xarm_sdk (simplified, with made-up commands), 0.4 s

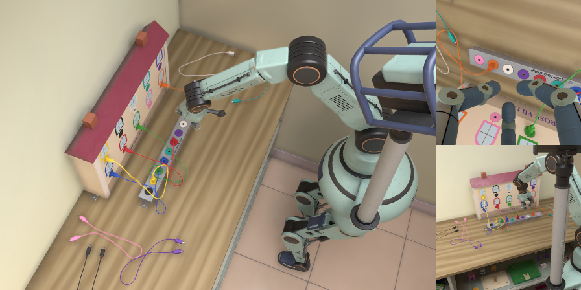R 551 78 967, 19 -27 -94, 33 92 -20, 25, tips 0 -20 146, 18 10 146, -18 11 147. Base. Camera 181 937 2420, 15 -47 -87, -93 -37 4
arm.set_servo_cartesian([550.9, 77.6, 966.7, -167.9, 15.4, 163.6])
arm.set_gripper_position(149)
arm.move_thumb(0.0, -20.2, 146.3)
arm.move_index(17.6, 10.1, 146.3)
arm.move_middle(-18.0, 10.5, 146.8)
base.move(0.0, 0.0, 0.0)

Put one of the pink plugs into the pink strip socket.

arm.set_servo_cartesian([545.0, 102.2, 969.6, -156.4, 15.8, 196.8])
arm.move_thumb(0.0, -20.0, 146.4)
arm.move_index(17.9, 10.9, 146.5)
arm.move_middle(-18.6, 10.6, 146.0)
